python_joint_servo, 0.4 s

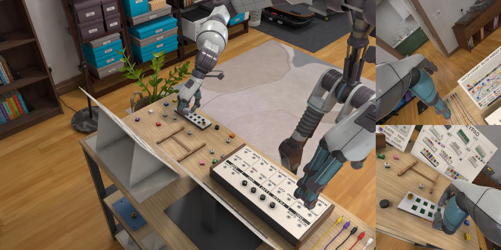R joints 47 63 -56 116 33 -56 50, 609 -294 32, -1 1 -100, 99 12 -1, 9, tips 25 37 136, 27 78 136, 9 54 93. L joints 99 64 -60 88 73 -80 20, 772 487 481, 0 0 -100, -100 0 0, 119, tips 22 14 152, 30 -130 154, 6 -130 154. Torso joints 533. Base. Camera 1186 668 936, -38 -65 -66, -86 52 -1
right.servo_j([0.816, 1.106, -0.979, 2.019, 0.581, -0.972, 0.879])
right.gripper.move(0.009)
right.move_thumb(0.025, 0.037, 0.136)
right.move_index(0.027, 0.078, 0.136)
right.move_middle(0.009, 0.054, 0.093)
left.servo_j([1.723, 1.117, -1.039, 1.533, 1.271, -1.404, 0.355])
left.gripper.move(0.119)
left.move_thumb(0.022, 0.014, 0.152)
left.move_index(0.030, -0.130, 0.154)
left.move_middle(0.006, -0.130, 0.154)
torso.move(0.533)
base.move(0.000, 0.000, 0.000)

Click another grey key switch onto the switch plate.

right.servo_j([0.981, 1.081, -1.106, 2.010, 0.950, -0.824, 0.264])
right.gripper.move(0.008)
right.move_thumb(0.024, 0.038, 0.134)
left.servo_j([1.726, 1.114, -1.039, 1.531, 1.270, -1.406, 0.355])
